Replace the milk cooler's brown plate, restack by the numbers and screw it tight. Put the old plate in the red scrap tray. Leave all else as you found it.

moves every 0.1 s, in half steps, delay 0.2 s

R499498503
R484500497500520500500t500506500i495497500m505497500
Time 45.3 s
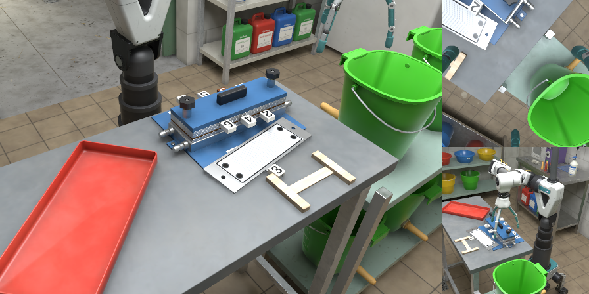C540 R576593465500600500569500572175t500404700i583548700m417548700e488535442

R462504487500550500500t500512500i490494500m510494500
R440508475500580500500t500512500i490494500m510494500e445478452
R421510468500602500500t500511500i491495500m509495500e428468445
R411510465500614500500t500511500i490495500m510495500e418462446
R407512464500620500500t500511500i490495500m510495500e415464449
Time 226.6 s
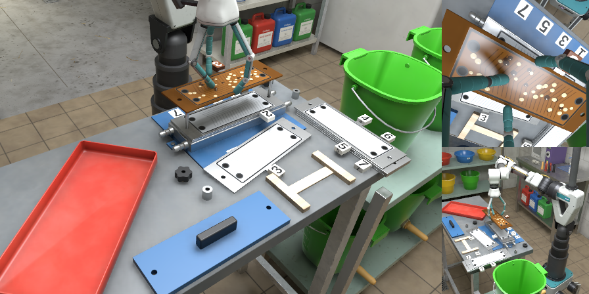C540 R506614441507600506575491566061t500483694i546512699m455512699e411550441

R420494391499470503500
R420494391498470501500
R420494391498470501500
R420494391498470501500
R420494393498470501500
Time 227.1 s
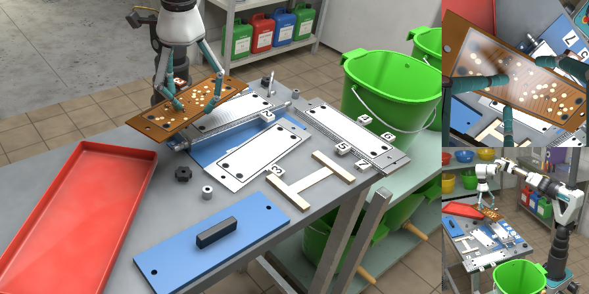C540 R489614418506600508559490580061t500483694i546512699m455512699e401557444

R420494393500470500500e494506502
R420494393500470500500
R420494391500470500500
R420494391498470501500
R420498393498468501500
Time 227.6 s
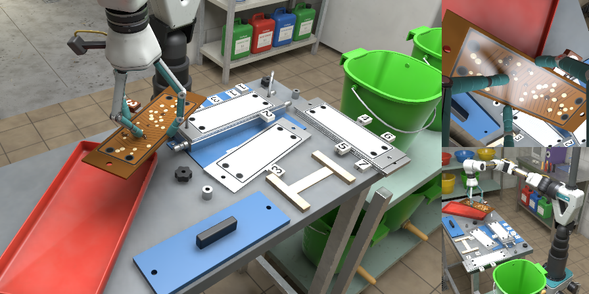C540 R472613395504599510541489591061t500483694i546512699m455512699e398560445

R423512396498466501500e532492488
R428534403500466500500
R439564419500474500500
R454588439
R470594463
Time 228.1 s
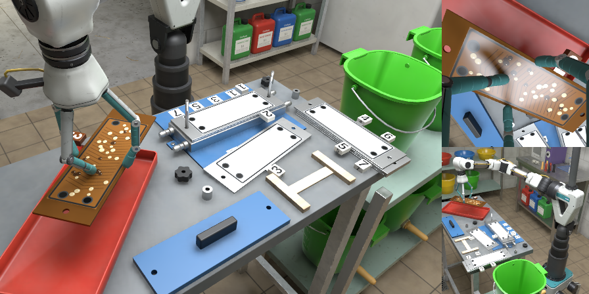C540 R456617373502599511519489597061t500483694i546512699m455512699e403559442

R484582484
R494552495
R499524503
hold
hold
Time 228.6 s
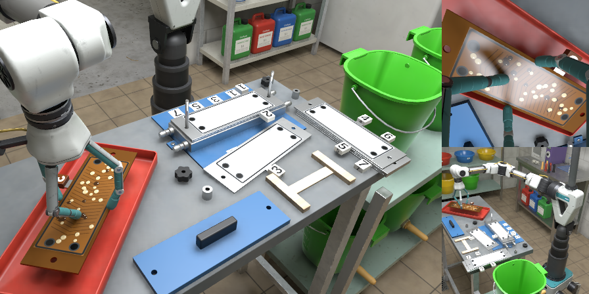C540 R451634366502599511515489598061t500483694i546512699m455512699e406563441

hold
hold
hold
R500494506
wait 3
R500508506
R500524508e504502501
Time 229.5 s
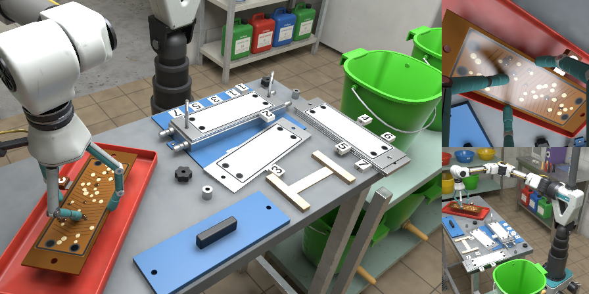C540 R451634366502599511515489598061t500483694i546512699m455512699e405564441

R499540509
R500548506
R499544504
R499532504498500501500
R500516506488500502500
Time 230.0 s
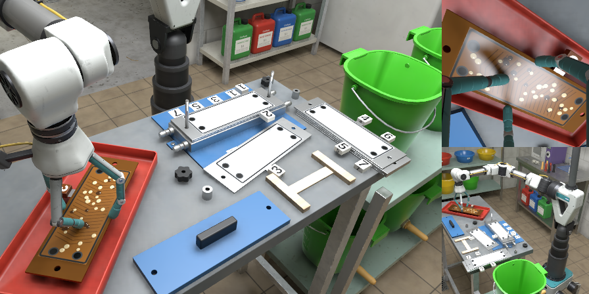C540 R451641367502599511515489598061t500483694i546512699m455512699e405565441

R501504510478500503500i466491494m534491494
R500496508474500504500t500491502i474496496m526496496
R501494502476500503500t500474505i491506500m509506500
R501494496480500502500t500464505i503513501m497513501
R500494492484500503500t500472503i505514501m495514501
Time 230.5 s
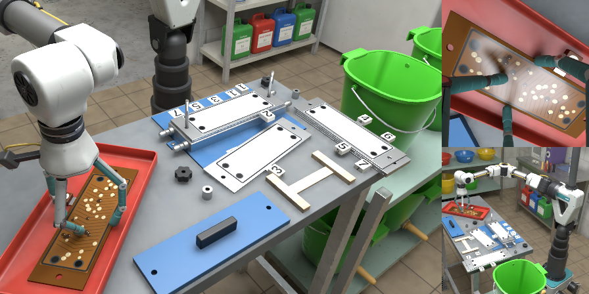C540 R451644367500600500515500599065t500478696i546511699m454511699e399568443

R498494492490500501500i505512500m494512500
R498494492t500496500i503511500m496511500
Ri500504500m500504500
R499496498i499500500m502500500
R501496502i499497500
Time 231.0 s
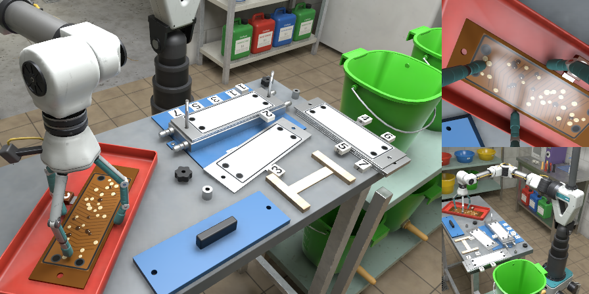C540 R451644364499600491515509598103t500444700i550530700m449530700e396569445

hold
hold
R499464504
R501430504500502500500
R510400512499510498500
R524394522501524497500e517470495
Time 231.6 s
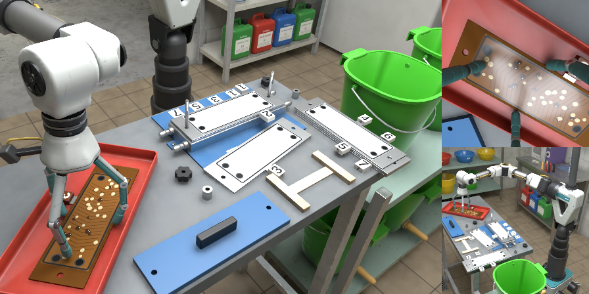C540 R451643364499600491515509598100t500444700i549528700m451529700e396569445

R550420541503558495500e519470494
R574452561504590492500
R591482576503614491500
R601494582505624490500
R603498583505628490500
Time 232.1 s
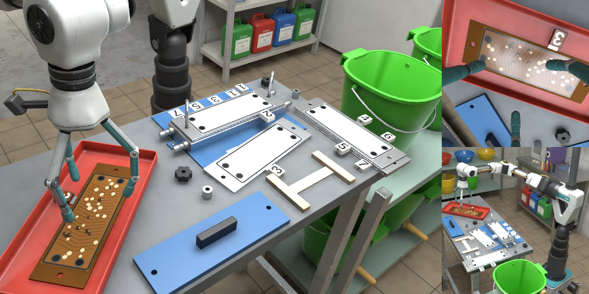C540 R457626369499600492541507591100t500444700i549528700m451529700e398564444

R604500585507630489500e534480487
R604500585508630491500e539476486
R604500585508630491500e540474487
R602502585508630493500e546476486
R603502583508630493500e552480484
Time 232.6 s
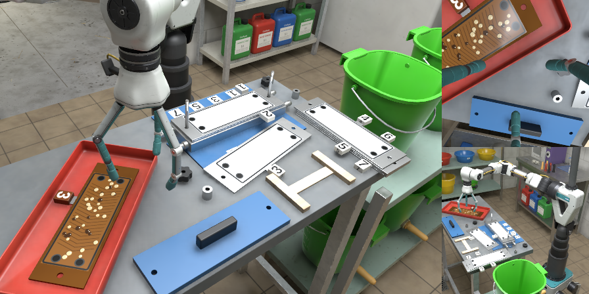C540 R479626385501600495597501526100t500444700i549528700m451529700e403561442

R603500583509630495500e556478485
R603500583509630495500e560476485
R604502585510630497500e562470489
R603500583510630497500e566470490
R604500585510630499500e573468492
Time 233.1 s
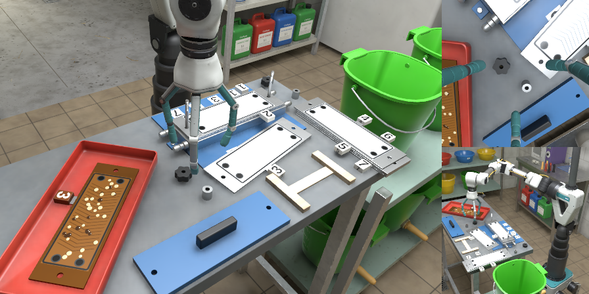C540 R500627402502600500579498439100t500444700i549528700m451529700e414555439

R602500585510630499500e573470494
R602502583511630501500e579470496
R602502583511630501500e582470500
R598508580511628503500e582474502
R590516574511620503500e576480503
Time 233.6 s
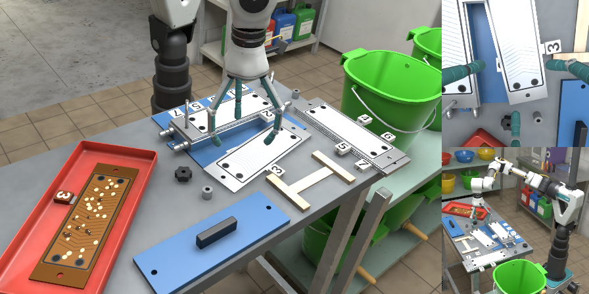C540 R522627418504600503499503400100t500444700i549528700m451529700e430548437

R565532555509586501500e559494500
R538546534
R515540514
hold
hold
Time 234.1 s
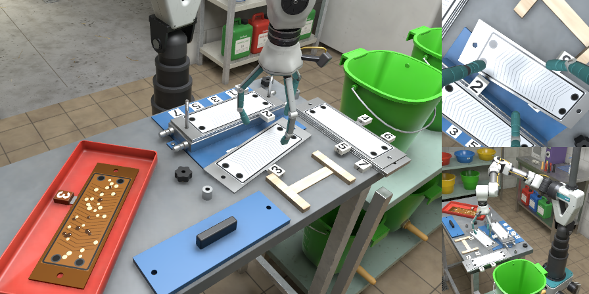C540 R539632431505600506433508426100t500444700i549528700m451529700e445544437

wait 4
R501498502
hold
hold
R503514503503502503500
R503530503508502506500
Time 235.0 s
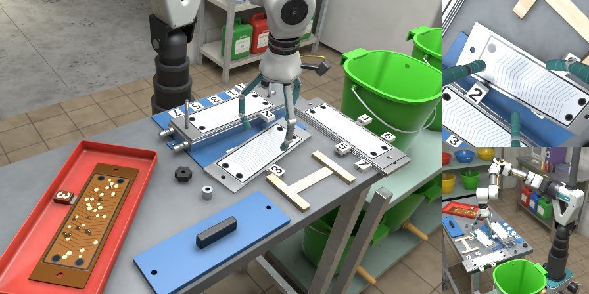C540 R539636431506600507432509427100t500444700i549528700m451529700e445546437

R503536503
R503532501506500505500
R501524504
R499520504
hold
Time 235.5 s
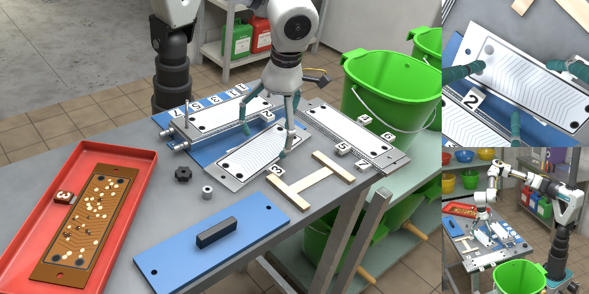C540 R540641432503599511431510428100t500444700i549528700m451529700e448548436

Rt500502500i498499500m502498500
R499500503t500508500i493496500m507496500
R498500501t500511500i490494500m510494500
R496500499t500512500i490494500m510494500
Rt500512500i500501500m500501500
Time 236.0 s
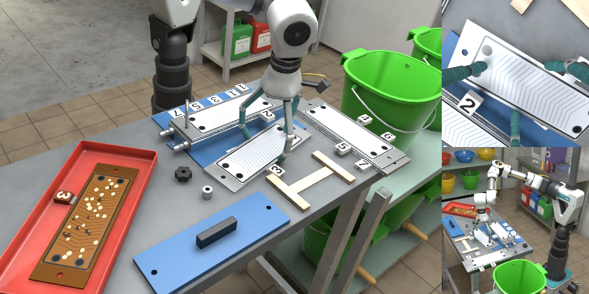C540 R540644432503599511431510428092t500449700i546526700m454527700e449549436

R496500499t500512500i500502500m500502500
Rt500502499i495500499m505500499
R496500499t500506498i484492499m516492499
R496500499498500501500t500517495i469484495m531484495
R496500499t500524494i461480492m539480492
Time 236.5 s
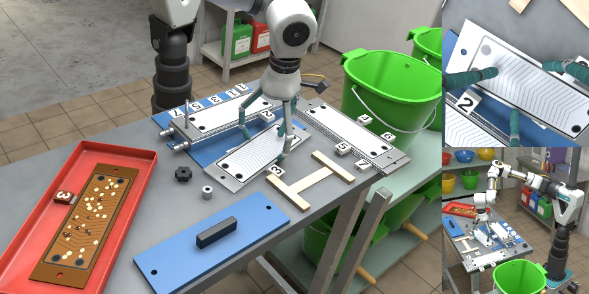C540 R539644431503599511431510428081t500464699i546525699m454525699e448549436

R498500501
R498500501498500501500t500507498
R497500499t500501500
R496500499499500503500t500499500
R496500499499500503500
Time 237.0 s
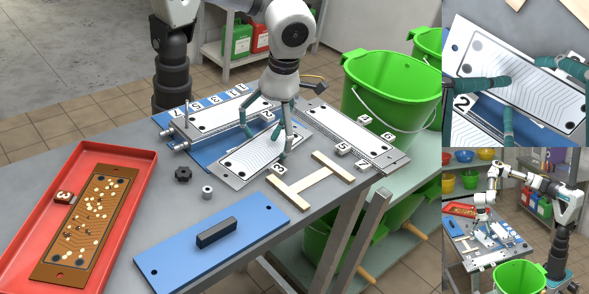C540 R538644430502599510431509428059t500487693i545512699m454512699e448550436

Rt500499500
R497500499497500503500
hold
R497500499497500503500
hold
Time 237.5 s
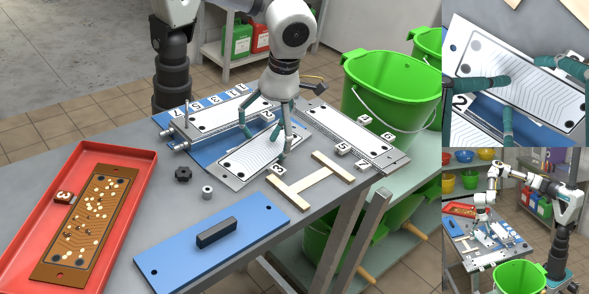C540 R538644430501600509431507428059t500486693i545511699m454512699e448549436

R496500501495500504500e505494503
R499500504487500511500e528482508
R504498507480498517500
R504492507482498516500
R504486505
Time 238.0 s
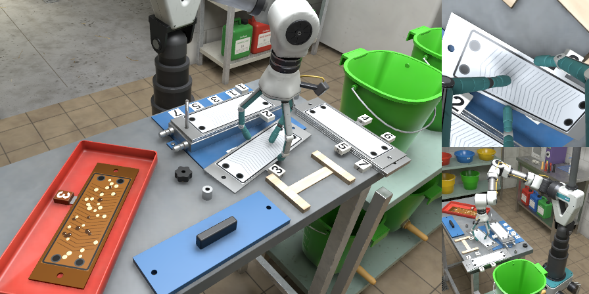C540 R537644429497600504431501427059t500486693i546510699m454512699e450548436

hold
R499488503
hold
hold
hold
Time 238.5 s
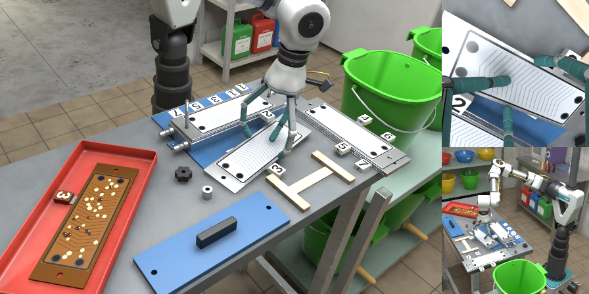C540 R537643429491600498432492427059t500486693i546510699m454512699e455545438

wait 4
R505490496
R510484491
R517482482
R522482476
R519470481
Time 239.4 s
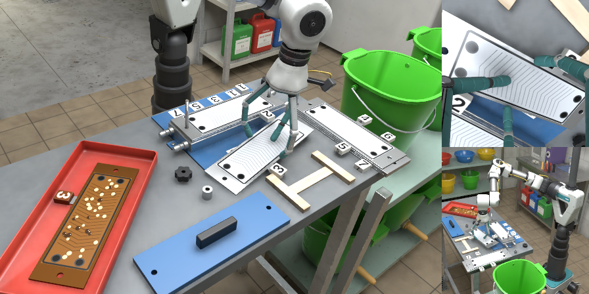C540 R538642428491600498432493427059t500486693i546510699m454512699e456545438

R510452491
R500432500
R494418506e488468510
R487414512
R481416519500496500500
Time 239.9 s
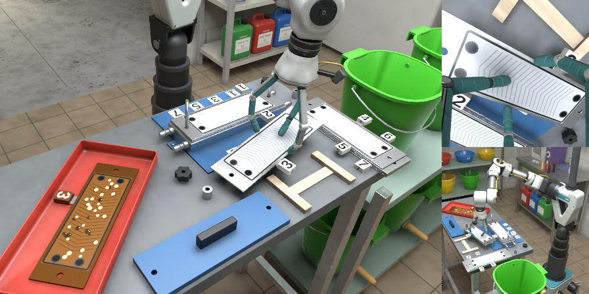C540 R541634425491600498432493427059t500486693i546510699m454512699e458543439

R474430525504470499500
R470444526508438498500
R470458526510406497500e454506493
R468468525509388495500e453512492
R469474527510378493500e451518490
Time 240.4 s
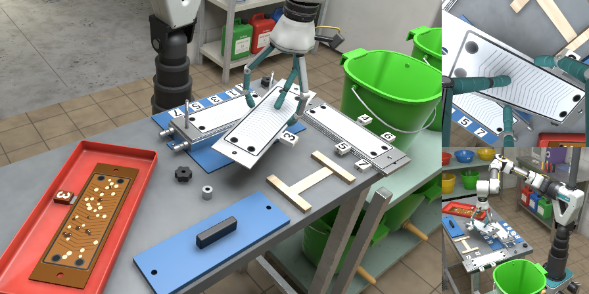C540 R536620428493600499448495415059t500486693i546511699m454512699e451538440

R465478530510374493500e446524490
R461482531508372493500e445526490
R460484533506372492500e443530491
R459488536505372490500e439532492
R458490538505372488500e437532494
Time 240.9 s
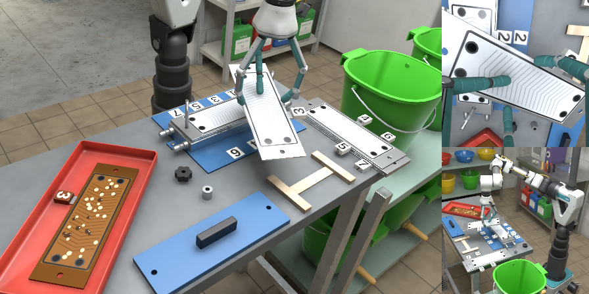C540 R530615434498600501531502405059t500486693i546510699m454512699e441541439

R456490539503372489500e436530497
R454490540500372487500
R453492538498372488500
R453492538498372486500
R455494537498374486500e437532505
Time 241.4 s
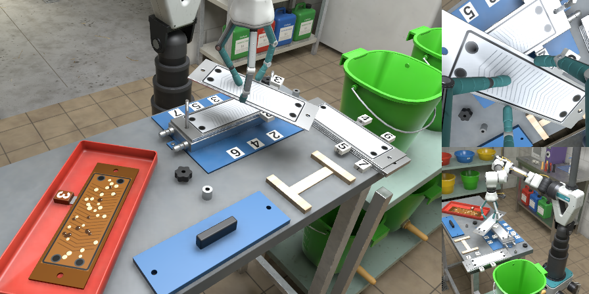C540 R521614441504600504594497466059t500486693i546510699m454512699e428546438

R457494537495378485500
R464502532496398487500
R474510525495424491500
R486512515498456494500
hold
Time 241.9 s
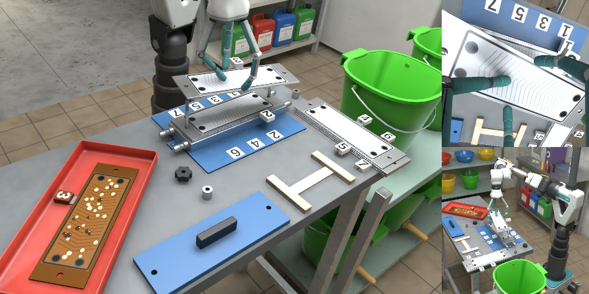C540 R513614448510599507587488547059t500486693i546510699m454512699e416553439

hold
R499496504500498500500
hold
hold
R499504503503500497500
R498512501505500494500
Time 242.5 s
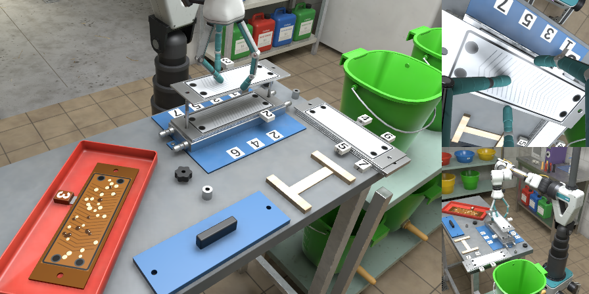C540 R512615449510599508580487559059t500486693i546510699m454512699e414555439

R496518501505500494500
R499516503
R499510504
hold
hold
